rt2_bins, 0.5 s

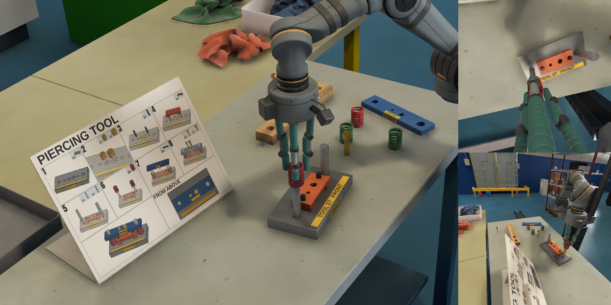R 412 409 161, 0 0 -100, 50 -86 0, 33. Base. Camera -315 1513 1081, 53 -65 -55, -80 -59 -8

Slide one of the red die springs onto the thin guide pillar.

0 128 128 93 128 128 128 213 128 128 128
